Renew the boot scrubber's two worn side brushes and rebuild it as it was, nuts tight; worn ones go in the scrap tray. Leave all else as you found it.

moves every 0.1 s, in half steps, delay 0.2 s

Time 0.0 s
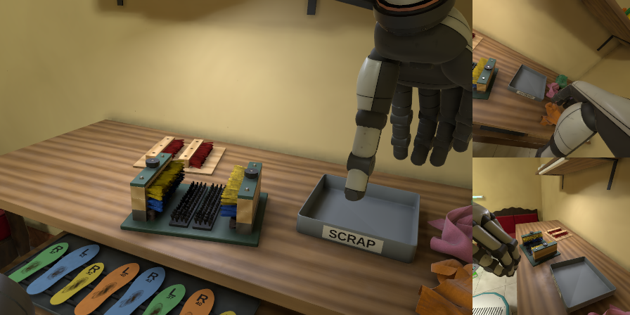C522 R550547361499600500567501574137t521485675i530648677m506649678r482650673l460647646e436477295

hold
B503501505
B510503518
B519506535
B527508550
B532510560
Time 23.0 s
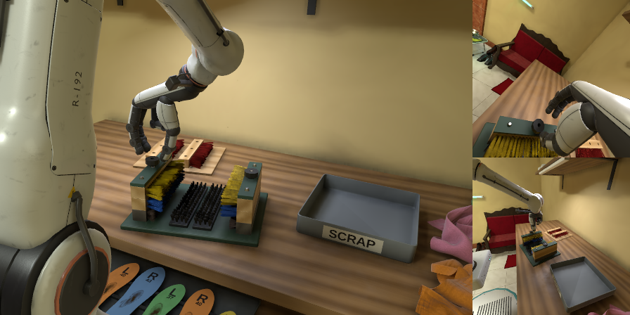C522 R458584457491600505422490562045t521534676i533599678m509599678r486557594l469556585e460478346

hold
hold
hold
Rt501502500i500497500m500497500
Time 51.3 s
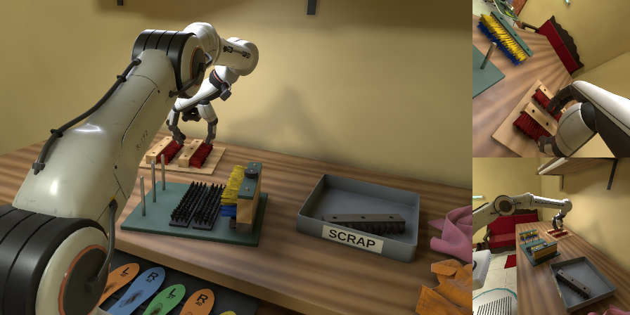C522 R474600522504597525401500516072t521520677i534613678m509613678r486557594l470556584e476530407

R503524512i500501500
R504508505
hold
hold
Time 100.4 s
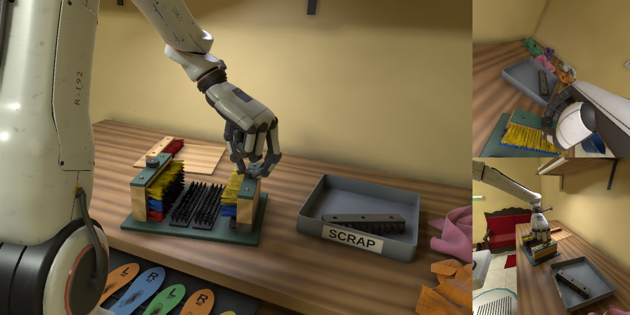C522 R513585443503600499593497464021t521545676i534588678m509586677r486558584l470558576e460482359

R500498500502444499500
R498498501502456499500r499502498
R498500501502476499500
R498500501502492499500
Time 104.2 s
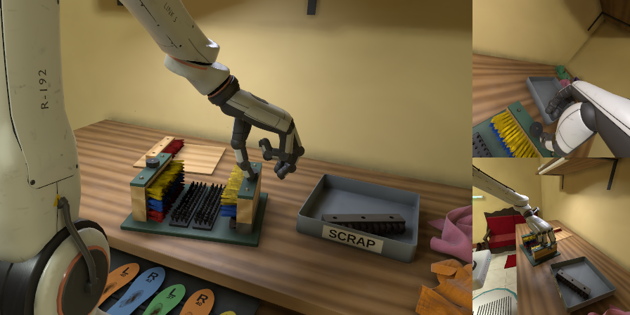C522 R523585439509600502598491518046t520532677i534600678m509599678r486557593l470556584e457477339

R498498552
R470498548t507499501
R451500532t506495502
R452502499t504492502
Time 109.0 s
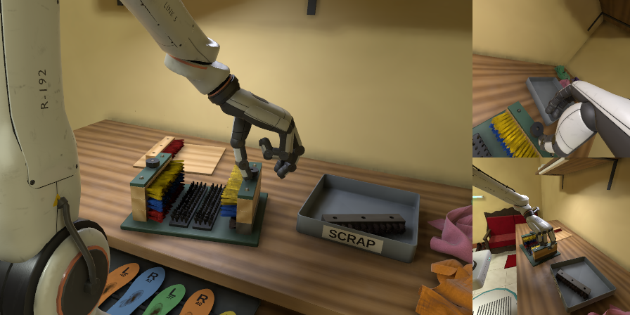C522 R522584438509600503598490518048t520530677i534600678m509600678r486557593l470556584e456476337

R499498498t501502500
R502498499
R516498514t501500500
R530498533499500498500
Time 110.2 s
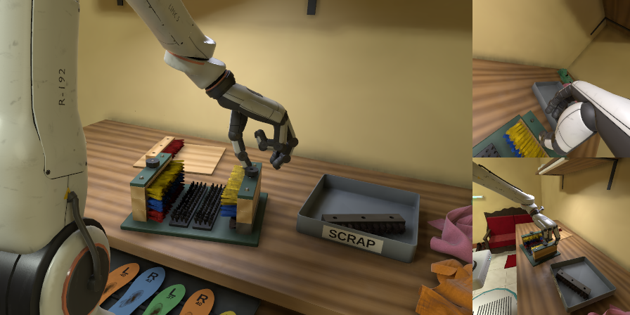C522 R518584449511599502598489518045t525533677i534600678m509600678r486557593l470556584e458478347

R525498456t494503499
R540498464
R547498491t496508499
R544498525t499508499
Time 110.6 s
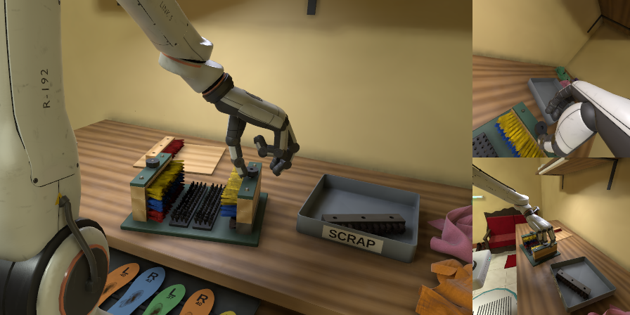C522 R521584439510599502598489518050t520529677i534600678m509600678r486557593l470556584e456477338

R521498546t501504500
R497498551
R471498545t506498501
R455500531t506495501
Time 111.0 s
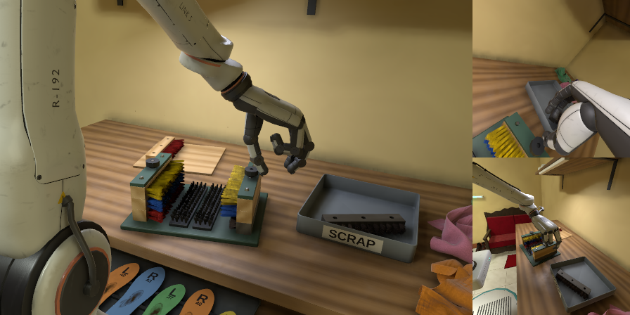C522 R526583446510599502598490518039t517540676i534600678m509600678r486557593l470556584e459478345

R452500499t504492501
R462500467t501492501
R482498451t499496501
R503500449t495496501
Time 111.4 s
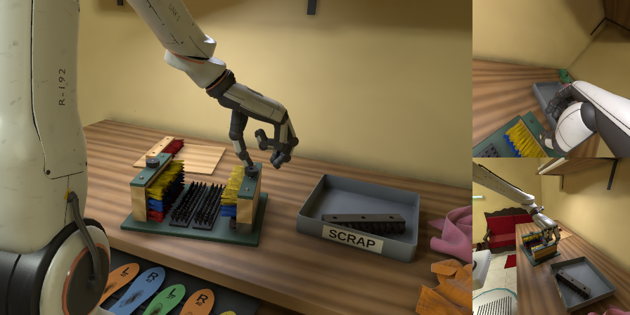C522 R517583448511599502598489518043t526536676i534600678m509600678r486557593l470556584e457478345

R525500454t493500500
R541498462t493504499
R546498487t496507499
R540498516t499505499
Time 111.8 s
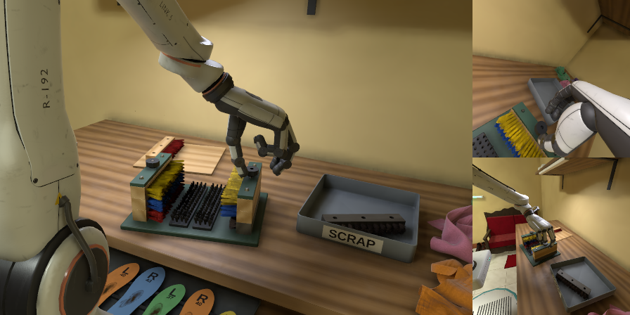C522 R521583439510599502598489518049t520530677i534600678m509600678r486557593l470556584e456477337

R529500517t501502500
R516500498t502500500
R490498480
R467498470
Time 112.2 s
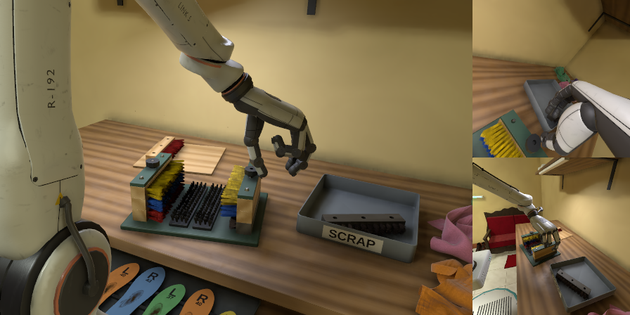C522 R527584441510599502598490518044t520534677i534600678m509600678r486557593l470556584e458477341

R449498481
R444500501
R452504523498498507500
R464508537496498516500
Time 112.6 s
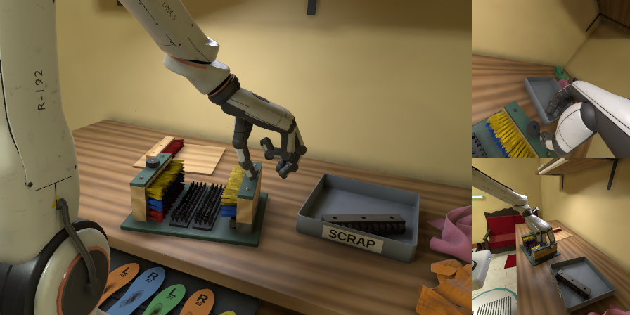C522 R518583437511599502598489518045t521534677i534600678m509600678r486557593l470556584e456476335

R481506528497500513500
hold
hold
hold
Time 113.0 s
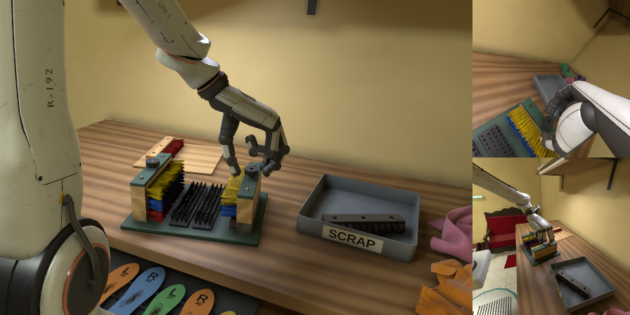C522 R513585443504600500598496518045t521534677i534600678m509600678r486557593l470556584e457477340

Rt501503500i500496500m500498500
Rt501505500i500493500m500495500
Rt500505500
Rt500505500i500493500m500495500
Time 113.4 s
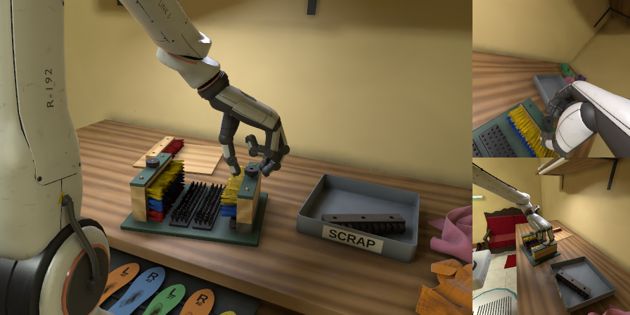C522 R513585443504600501598496518040t521536677i534596679m509597678r486557593l470556584e457477340

Rt500504500i500493500m500495500
Rt500504500i500493500m500495500
Rt500504500i499498499m500495500
Rt500505500i499499499m500495500
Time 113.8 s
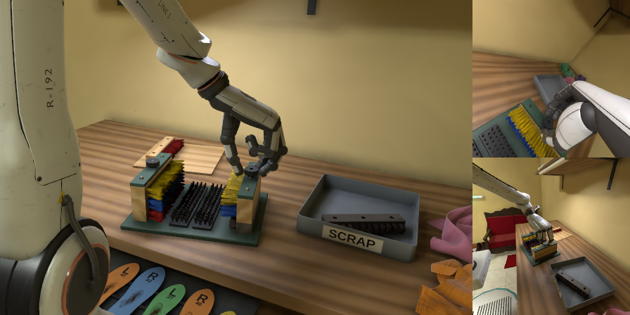C522 R513585443504600501598496518027t522541677i534589679m509591678r486557593l470556584e457477340

Rt500505500m500499500
Rt500504499i499494499m500498499
Rt500508497i499491498m499496498r500500496l500500496
Rt500509497m499494498l501500496
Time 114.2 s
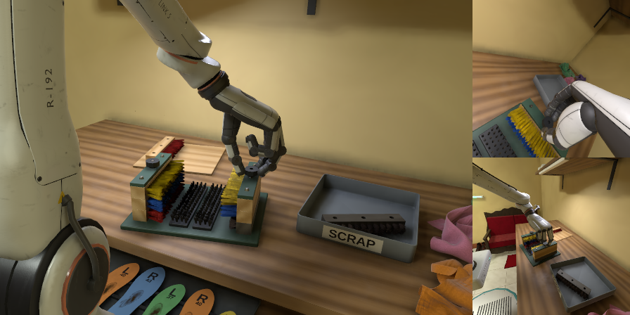C522 R513584443504600501598496518024t522544677i534589678m509590678r486557593l470556584e457477340

R499500498500496500500t501510497m500494498r500500496l501501496
R501498498500464500500t501511497i498491498m500495498r500500496l501501496
R501498498500430500500t502513496i498490497m500494497r500500496
R501496496500432500500r500501496l500501497
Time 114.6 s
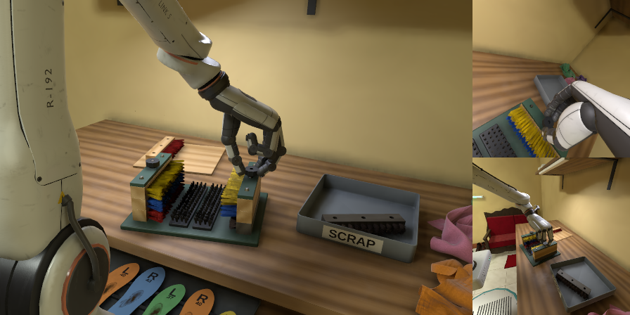C522 R513585443504600501596496529022t521545676i534587678m509588678r486557588l470557579e456477337

R501496496502452501500r500501496l500501497
R501496498502462501500m500495498r500501496l500501497
R501498496502466499500
R501498496502466499500r499501497l500501497
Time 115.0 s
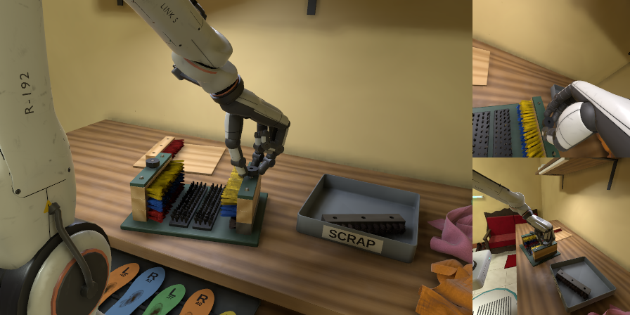C522 R513585443502600502575497566022t521545676i534587678m509587677r486558583l470558575e454476330

R501496498502472499500
R501494498502484499500
R501492498r500502499
R499494498501500502500
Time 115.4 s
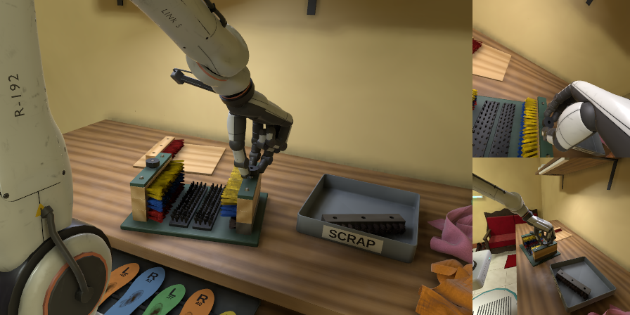C522 R513584443503600503561496580022t521545676i534587678m509588677r486559580l469559572e453476328

hold
hold
hold
hold
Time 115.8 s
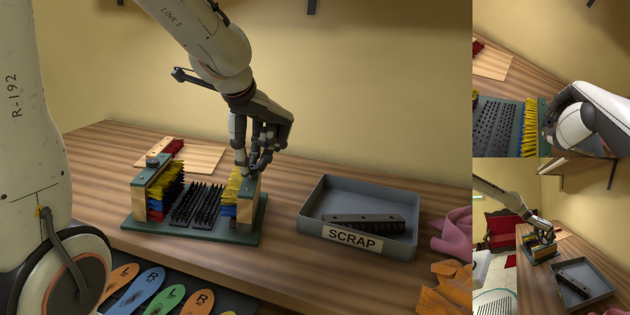C522 R513584442502600503561496580022t521545676i534587678m509588677r486560580l469559572e453476328

hold
R500500500
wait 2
R500482500
R499466504
R494466533
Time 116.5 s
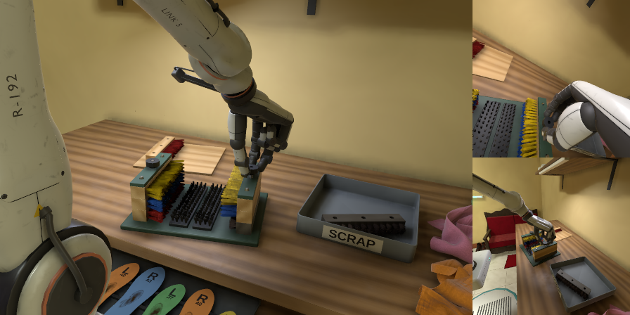C522 R513584443502600503561497579022t521545676i534587678m509588677r486560580l469559572e453476327

R490476563
R488488586
R489496594
R487500597
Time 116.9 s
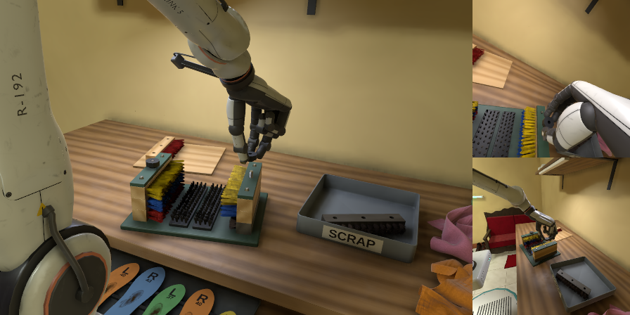C522 R512577452502600503561497579022t521545676i534587678m509588677r486560580l469559572e456476335

R487498597
R487498597
R487502595
R488518591
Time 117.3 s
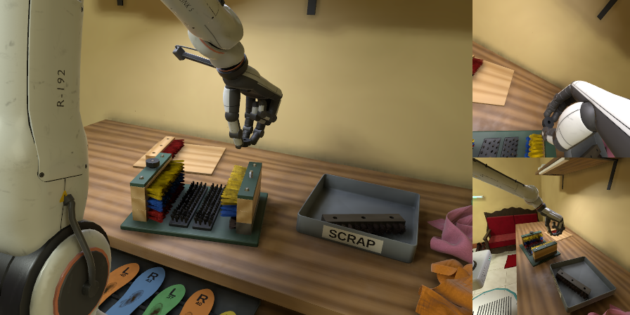C522 R509577474502600502561498579022t521545676i534587678m509588677r486560580l469559572e461480353

R488538578
R493566550
R498584523
R502594506
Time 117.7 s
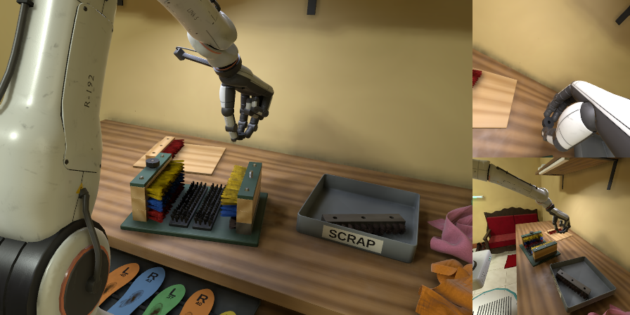C522 R506584493502600501561498580022t521545676i534587678m509588677r486560580l469559572e464486369

R502594499
R501580496
R501562496
R501540496
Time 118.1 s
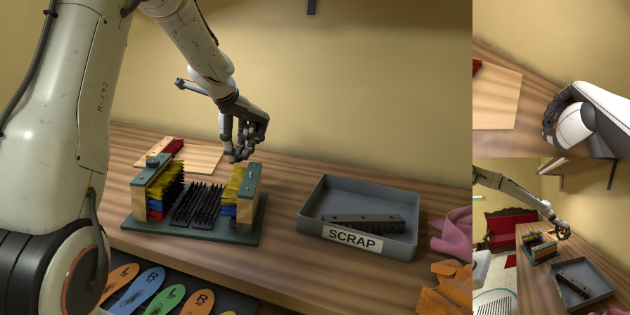C522 R506604495502600502561497580022t521545676i534587678m509588677r486560580l469559572e466491377

R501526498
R501510498
hold
hold
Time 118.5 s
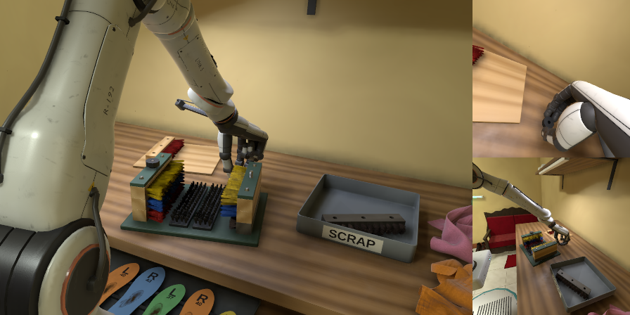C522 R506612495502600503560496580022t521545676i534587678m509587677r486560580l469559572e467493379

R501500498t501510498i499493498m500497499r500501499
R501498498t500503499i500498499m500499499
Rt500499500i500501500m500501500r500499500
Rt500499500i500501500m500501500r500499500
Rt500498500i499502500m500502500
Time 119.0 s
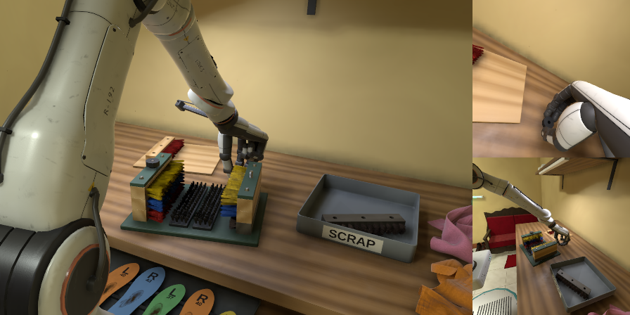C522 R506612495502600503561497579023t521544676i535588678m509588677r486561579l469559572e467493379

R499494498t500497500i499502500m500502500
R499476496t500493500i499507500m500506500r500500502l500499502
R499452498t500488500i500513499m500512500r500499502
R501424498t500484501i500516500m500516501r500498508l501497507
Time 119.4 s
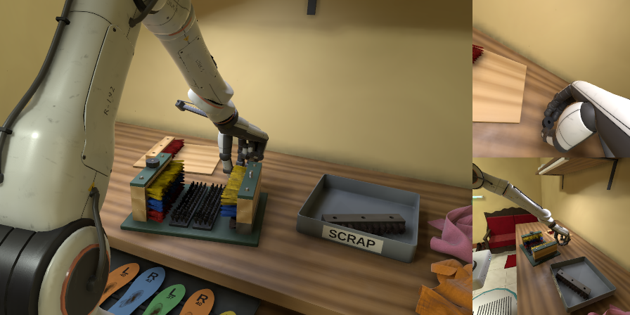C522 R506612495502600503561497579028t521541676i534591678m509591677r486560580l469559572e467492378

R501408498t500483501i500517500m500517501r500499506l501498505
R499396498t500482500i500516500m500517500r500499504
R500398494498502501500i500512500m500513500r500500503l501498504
R501402481498510499500
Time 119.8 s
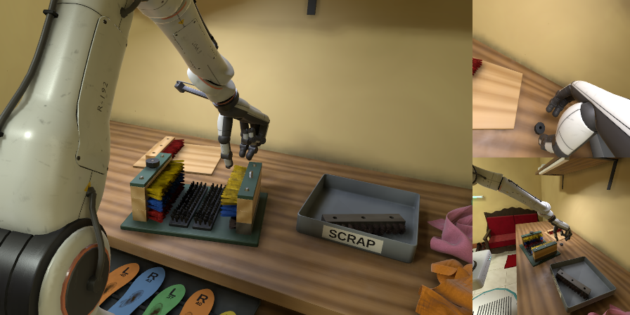C522 R506597495502600503561496579061t521525677i534607678m509607678r486558586l469556578e465488373

R500414463495522497500r500500503l501499503
R500448440491536496500r499500503l500500502
R502482425488546495500r499500503l500501502
R506498417488552493500r500500503
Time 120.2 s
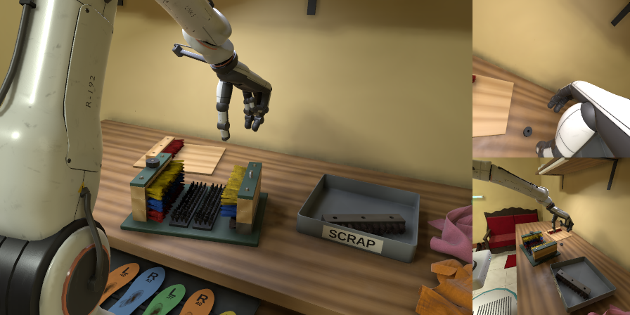C522 R506575489504600501570497572085t521513676i534619678m509620678r486558590l470554582e461483363

R506498417486552494500r500499502l501501501
R506502417484552496500
R505502420484552496500
R506502417483552498500
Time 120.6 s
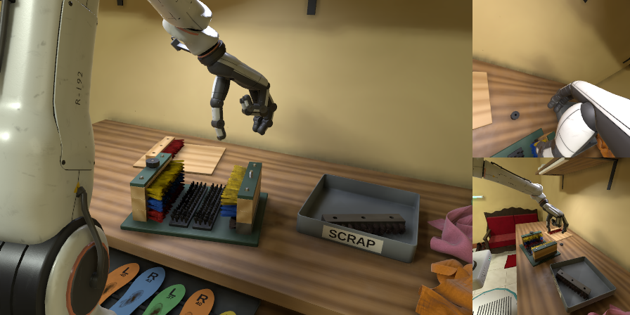C522 R507574471506599491591498540086t521513676i534619678m509620678r486557594l470555584e459482360

R508504417484550500500
R509518421484548500500
R509538427484546502500
R506568453488530501500
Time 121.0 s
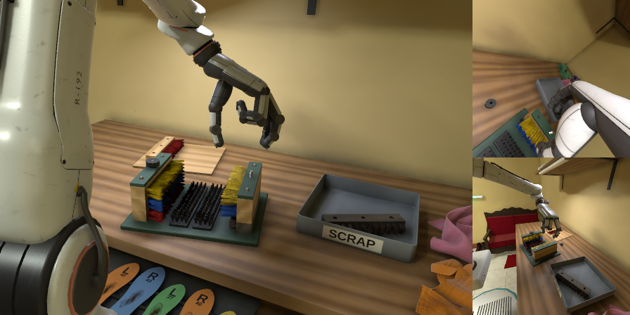C522 R508574453501598481600500503086t521513676i534619678m509620678r486557594l470555584e459482361

R504592476494514500500
R502592491
R501576496
R501552498
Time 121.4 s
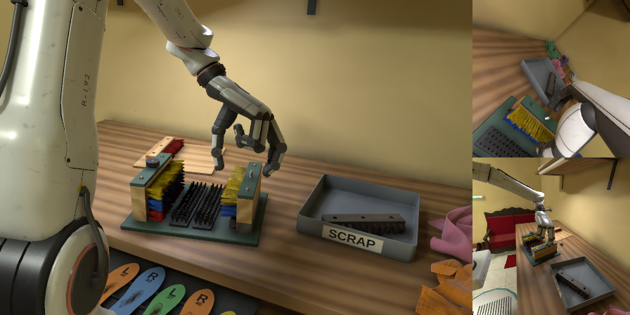C522 R509587444496597475599500484086t521513676i534619678m509620678r486557594l470555584e460484366

R499530498500500500500
R499514498
hold
hold
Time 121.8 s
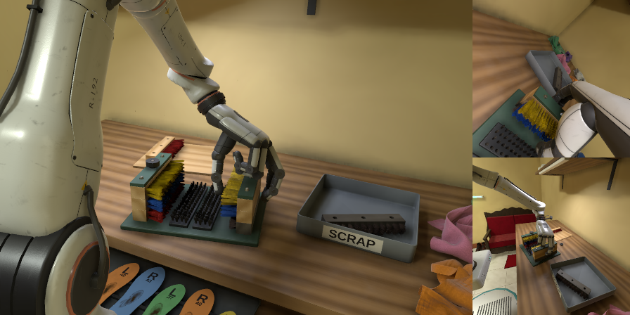C522 R509601444496597474599500484086t521513676i534619678m509620678r486557594l470555584e461487371

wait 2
Rt500504501i500498500m500497500
Rt500506501i500496500m500495500
Rt500505500i500496500m500495500
Rt500504500i500495500m500495500
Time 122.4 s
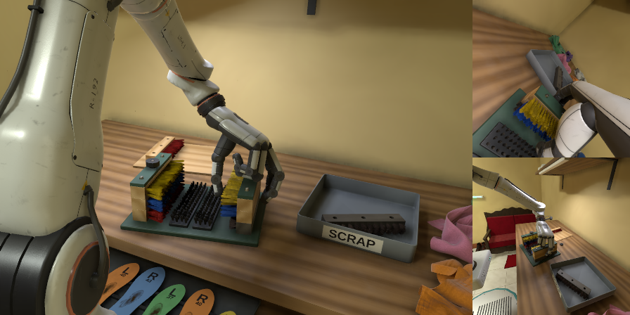C522 R509601444496597475599500484083t521515677i534618678m509618678r486557594l470555584e461487371

Rt500503500i500495500m500495500
Rt500503500i500495500m500495500
Rt500504500i500495500m500495500
Rt500504500i500494500m500495500
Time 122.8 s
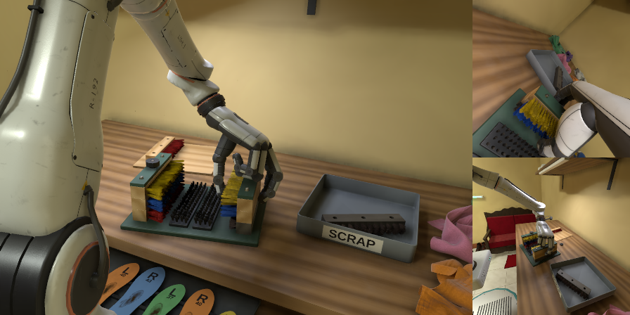C522 R509601444496597475599500484071t521520677i534612678m509612678r486557594l470555584e461487371

Rt500504500i500494500m500499500
Rt500500499i500499500m500499500
Rt501509499i500495499m500495499r500501498l500500499
Rt501519497i499491498m500490497r500500496l500500497
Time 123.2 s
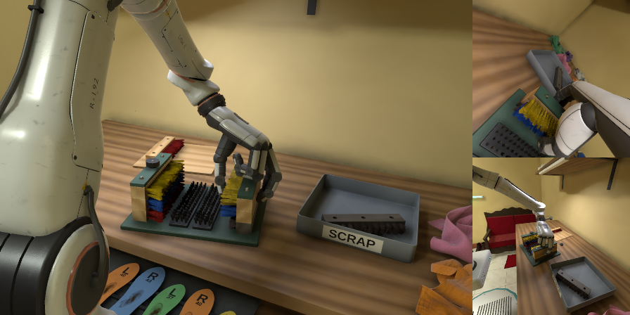C522 R509601444496597475599500484064t521523676i534608678m509609678r486557593l470555584e461487371

R499494498t502526495i499487497m500487496r500500496l501501496
R499476498t502524496r500500496l501501496
R499454498t501525496i499486498m500487497r500500496l501501496
R499436498r500501496
R499426498r500501496l500501497
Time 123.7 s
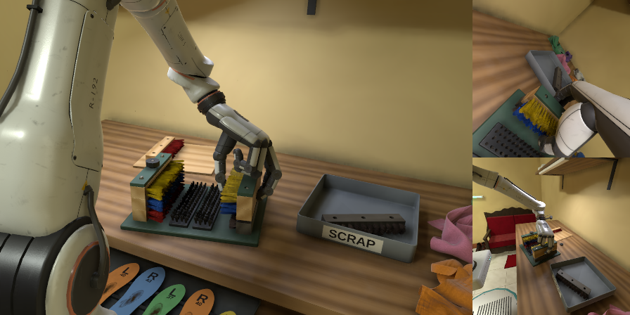C522 R509596444496597475599500484061t522525676i534607678m509607678r486557588l470556579e461486369

R502424499r500501496l500501497
R502428501500498500500
R512436520500492500500r500501496l500501497
R524446543500486500500
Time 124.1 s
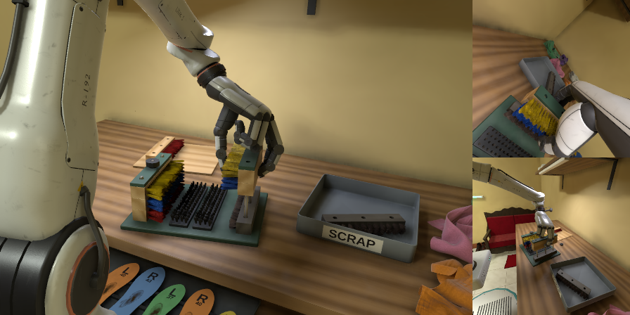C522 R509583444496597475599500484061t521525677i534607678m509607678r486558584l470558575e460484365

R537470567498478501500
R546488585500474500500t502525495r499502498l500501499
R549498588502472499500
R549498588501470498500
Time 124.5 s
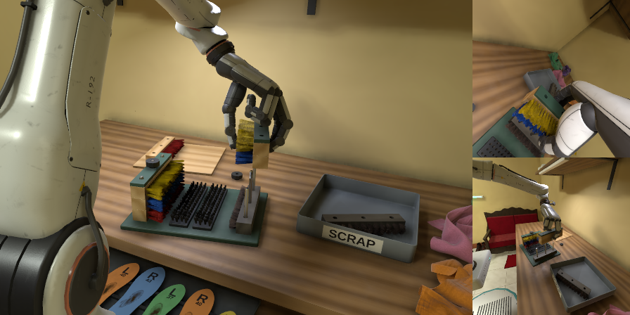C522 R515574456498596474600501497061t521525677i534607678m509607678r486559581l469559573e462485368

R547496589503470497500
R548500591504470499500
R549514586504472499500
R542534578504474499500
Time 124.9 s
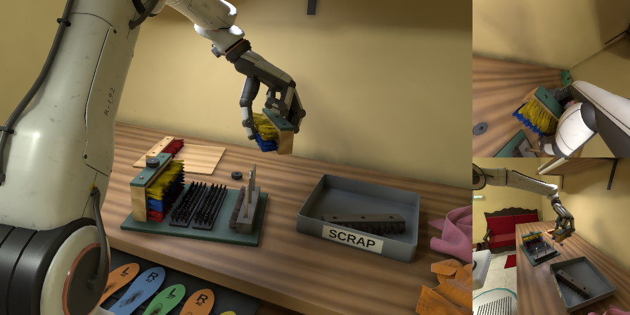C522 R526574476504596473598501519061t521525677i534607678m509607678r486560580l469559572e466494380

R529562552506482498500
R516586527506492498500
R505600509
R500600500
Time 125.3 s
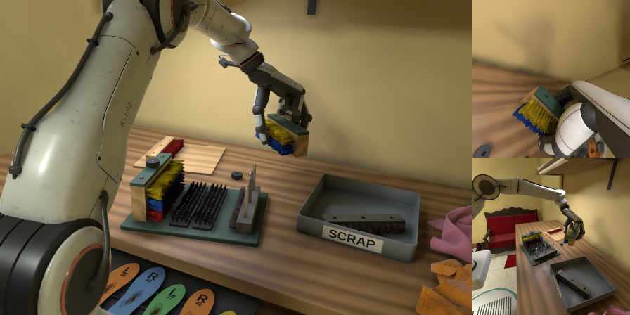C522 R534588490508596474594501534061t521525677i534607678m509607678r486560580l469559572e472505392

R499586498
R499568498
R499544498
R499526496
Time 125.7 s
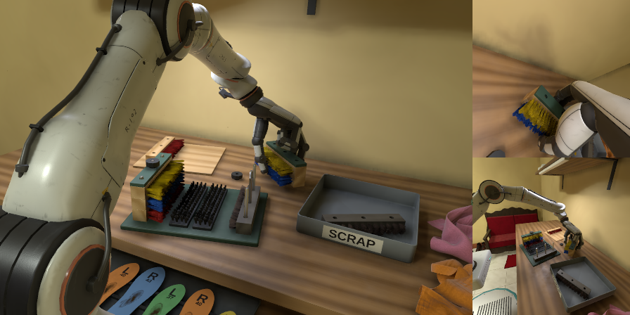C522 R534606491508596475594501534061t521525677i534607678m509607678r486560580l469559572e472509395

R499510498
hold
hold
Rt501513498i499493499m499493498
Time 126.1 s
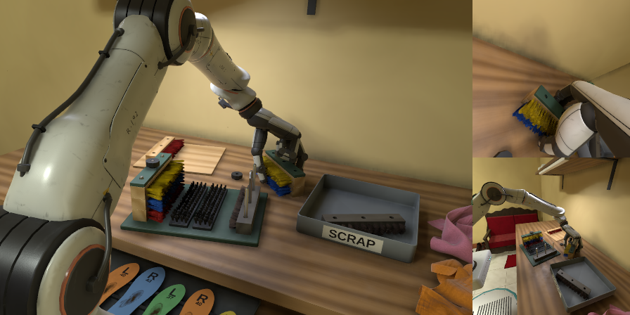C522 R534611491509597476594500534061t521525677i534607678m509607678r486560580l469559572e473510397

Rt501500500i500500501m500499500
R499498498t500499500i500501500m500501500
Rt500499500i500502500m500502500
Rt500499500i500502499m500502500
R499494498t500498500i500503500m500503500
R501476498t500492500i500507500m500508500r500500504l501497503
R501454498t500491500i500509500m500509500r500498505l500498504
R499430496r500496506l501497508
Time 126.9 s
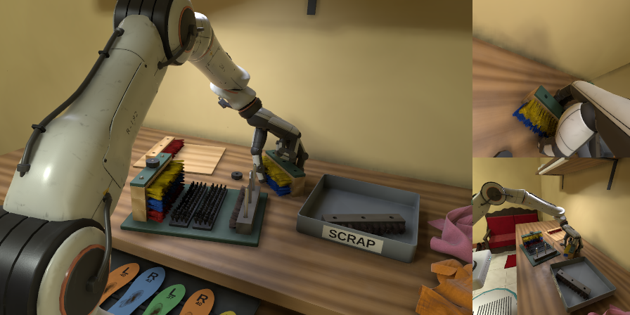C522 R534609491509597476594500535072t521520677i534612678m509613678r486560580l469559573e473510396

R498414494r500498508l500500505
R493406483500504500500i499501500l501500503
R487408468498508501500r500501505l501500502
R476418449498516501500r500500503l501500502
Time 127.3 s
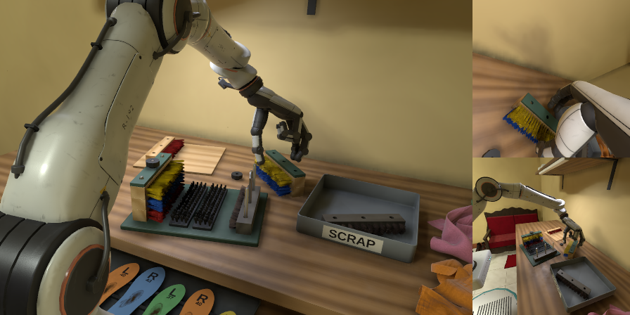C522 R534595490509597476594500534085t521513677i534619678m509619678r486557589l469557580e472506393

R468438428498522501500r500500503l500500502
R462464413498526501500l500500502
R458482408498528501500
R458496406498530501500l501499502
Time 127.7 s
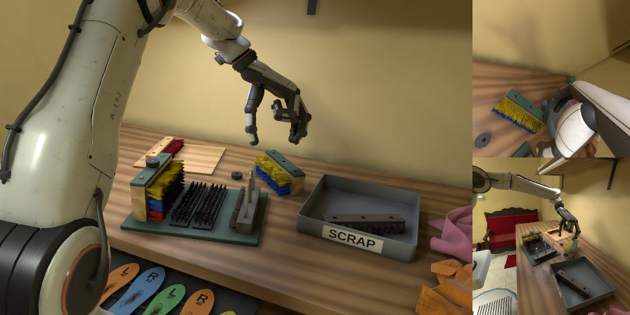C522 R527578475505597476598500519085t521513677i533619678m509619678r486557593l469557583e467494381

R455498403496532501500
R457500404496530501500
R462502413496528501500
R468502428497522503500
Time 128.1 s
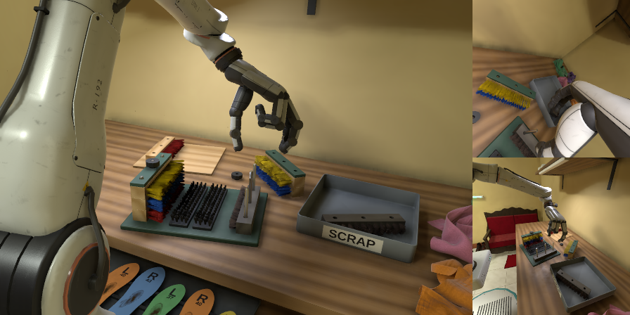C522 R517577455500597476600499497086t521513677i533619678m509619678r486557594l470556584e462486369

R478500450497516503500
R490500472
hold
hold
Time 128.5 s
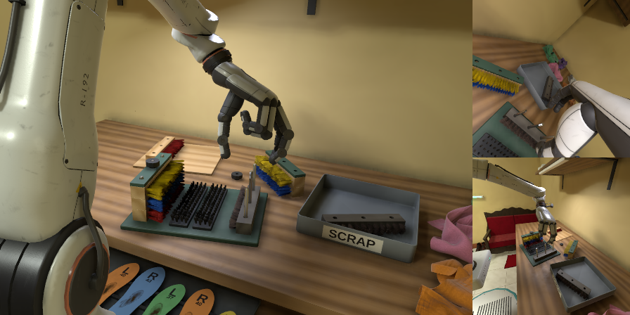C522 R512577444496597476599500485086t521513677i533619678m509619678r486557594l470556584e461483363

hold
R499522496t500503500i500497500m500497500
R499544496t500505500i500495500m500495500
R499562498500502500500t500505500m500495500
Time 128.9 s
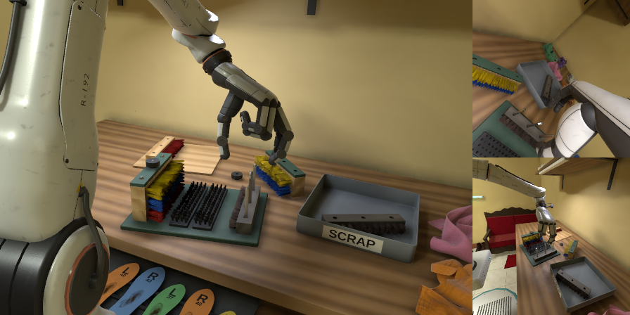C522 R512578444496597475599500485085t521513677i533619678m509619678r486557594l470556584e461483363

R500564500t500505500i500495500m500495500
R499570498t500504500i500496500m500496500
R499568498500500500500t500499500i501500500m500499500
R499562496t500506500i500497500m500496499r500500499l500500499
